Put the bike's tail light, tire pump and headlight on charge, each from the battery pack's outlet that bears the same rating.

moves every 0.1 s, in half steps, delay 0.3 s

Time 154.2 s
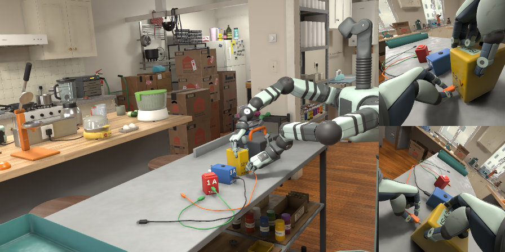C511 R550615652510597478421494439040t513501605i513568608m505539557r491536547e620549716 L558633643463577552581500558001t514470605i513451605m505462552r491463546e620579572

Lt502485494i502515493
Lt502483493i503516493
Li503517493
L496502505t503483493
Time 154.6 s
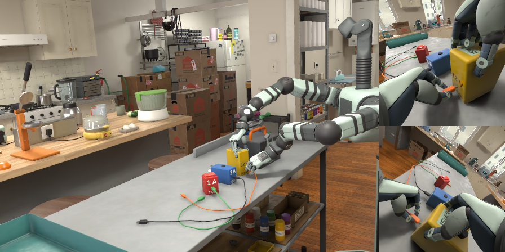C511 R550615652510597478421494439040t513501605i513568608m505539557r491536547e620549716 L558633643463577552581500558001t514470604i513452605m505462552r491463546e620579572

R513546501 L496502508503498498500
R514546499 L497502510504494495500
L495502511
hold
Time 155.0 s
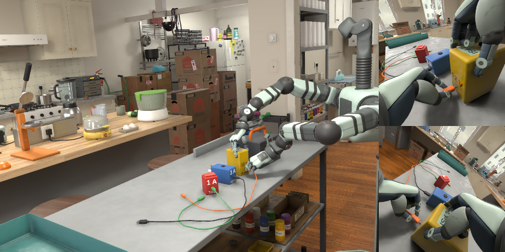C511 R550615652510597478421494439040t513501605i513568608m505539557r491536547e620549716 L558633643463577552580499559000t514469604i513451605m505462552r491463546e619579573

L496502508
hold
hold
Lt505475488i506527485m500500501r501501501
Lt506465479i508535476
